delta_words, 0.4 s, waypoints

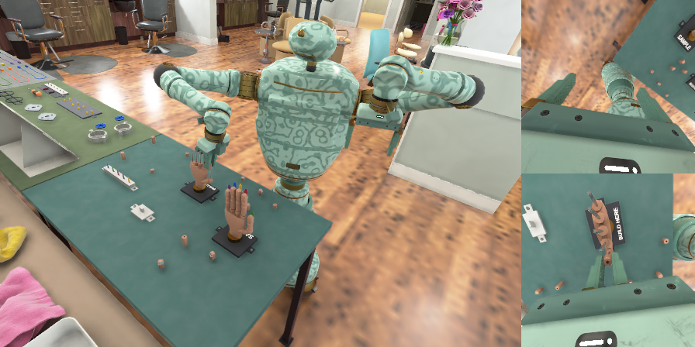R -138 590 867, -16 98 12, 60 0 80, 15. L 344 406 733, 1 100 0, -97 1 25, 110. Base. Camera 749, 4 58 81, 100 -7 0

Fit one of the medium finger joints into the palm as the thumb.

R right 1 down 5 tipaway 0 close 2 B500500500
